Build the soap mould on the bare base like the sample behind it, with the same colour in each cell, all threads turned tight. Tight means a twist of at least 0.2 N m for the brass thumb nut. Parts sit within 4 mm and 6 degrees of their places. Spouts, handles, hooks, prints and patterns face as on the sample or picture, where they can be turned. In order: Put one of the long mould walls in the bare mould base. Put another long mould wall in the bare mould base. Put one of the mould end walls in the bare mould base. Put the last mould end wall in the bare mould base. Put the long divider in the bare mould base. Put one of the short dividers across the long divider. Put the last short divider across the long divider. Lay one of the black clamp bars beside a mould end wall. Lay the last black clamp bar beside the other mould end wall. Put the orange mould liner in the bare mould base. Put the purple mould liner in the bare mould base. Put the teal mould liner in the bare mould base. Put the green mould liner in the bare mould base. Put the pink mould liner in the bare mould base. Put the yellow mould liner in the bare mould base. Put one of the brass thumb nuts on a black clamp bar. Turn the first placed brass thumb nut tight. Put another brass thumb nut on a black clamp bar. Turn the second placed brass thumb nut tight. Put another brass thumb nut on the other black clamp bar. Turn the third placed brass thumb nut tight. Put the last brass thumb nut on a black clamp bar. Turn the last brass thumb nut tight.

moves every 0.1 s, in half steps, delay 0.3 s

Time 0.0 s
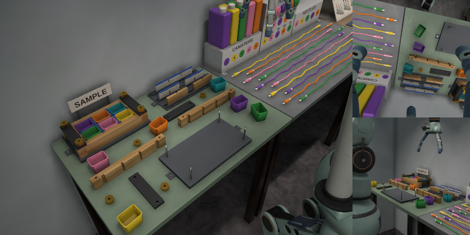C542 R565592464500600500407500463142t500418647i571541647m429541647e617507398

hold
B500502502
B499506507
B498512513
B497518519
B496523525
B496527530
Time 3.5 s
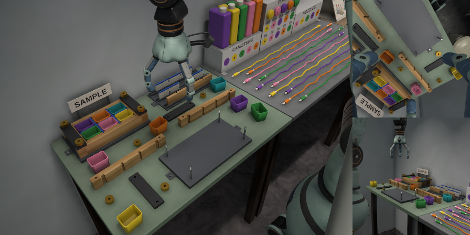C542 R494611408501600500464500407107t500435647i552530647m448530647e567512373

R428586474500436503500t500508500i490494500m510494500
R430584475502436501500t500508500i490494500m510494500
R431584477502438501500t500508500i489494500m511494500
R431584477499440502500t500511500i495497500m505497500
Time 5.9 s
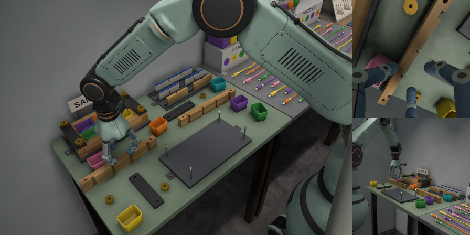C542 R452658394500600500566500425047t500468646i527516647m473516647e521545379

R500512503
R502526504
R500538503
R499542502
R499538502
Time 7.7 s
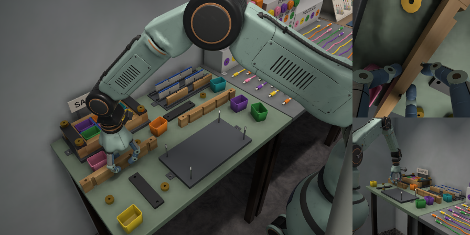C542 R452669395500600500566500425032t500476647i521512647m479512647e517551380

Ri495497500m505497500
Ri495497500m505497500
Ri495497499m505497499
Ri495497499m505496499
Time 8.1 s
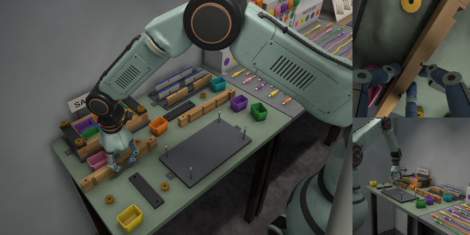C542 R452669395500600500566500425026t500473647i515509647m485509647e517551380

Ri495497500m501499500
Ri496497500
Ri495496500
Rt500507498i492495495m508495496
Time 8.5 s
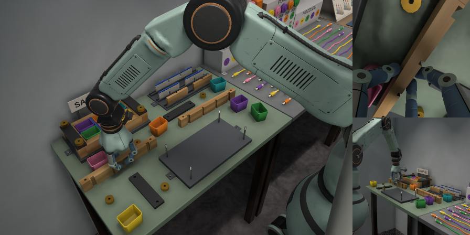C542 R452669395500600500566500425018t500472647i510507647m490506647e517551380

Rt500519492i479487483m522487484
Rt500529485i469481469m532481471
Rt500532482i468480466m533481467
Rt500531483i469480467m532481469
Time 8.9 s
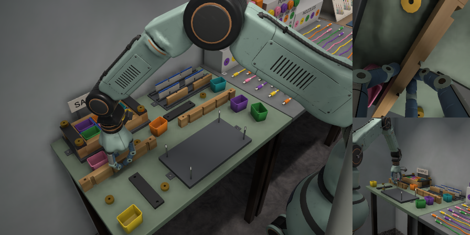C542 R452669395500600500566500425015t500472647i506505647m491506647e517551380

hold
hold
R500488500
R500470500
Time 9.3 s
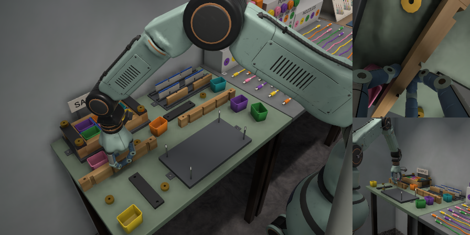C542 R452669395500600500566500425009t500475646i504504645m494504645e517551381

R500446500
R501424498500504500500
R513420500500518500500
R527430502500532500500
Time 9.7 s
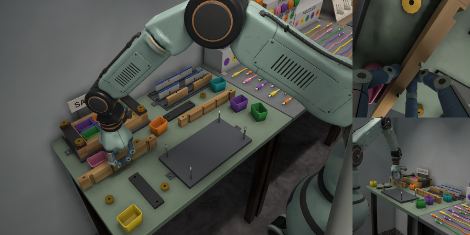C542 R452666395500600500566500425009t500475646i504504645m494504645e518550380

R541454503500548500500
R550474505500560500500
R552488507498564499500
R553494505498566499500
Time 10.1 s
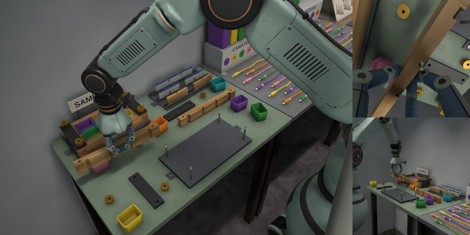C542 R454650395499600500556501417009t500475646i504504645m494504645e525540379

R551496504500564500500
R550496505501564498500
R553496505500566497500
R553498505498566499500
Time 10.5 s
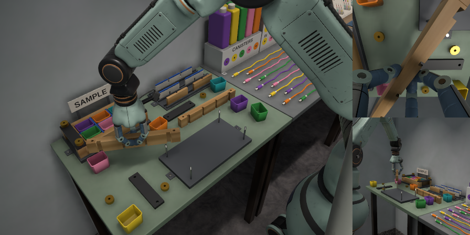C542 R466647396499600500511500401009t500475646i504504645m494504645e533532379

R553496505500564500500
R553496505500564500500
R551496504500566500500
R550496505500564500500
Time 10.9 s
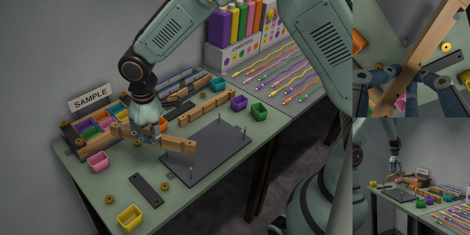C542 R477646397500600500462500407009t500475646i504504645m494504645e540526379

R550496505498564499500
R551498504498564499500
R553498505500564500500
R552496507500564500500
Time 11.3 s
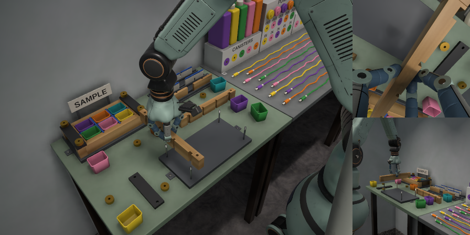C542 R489646398499600501422500437009t500475646i504504645m494504645e547521379

R553496505500564500500
R551496504501566498500
R551496504500566497500
R553496505498566499500
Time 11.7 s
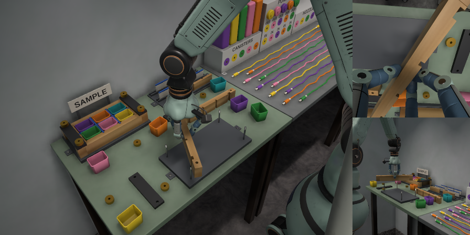C542 R500645399499600500402499481009t500475646i504504645m494504645e554518378

R553496505500564500500
R553498505500562500500
R549502504500562500500
R543506505501556498500
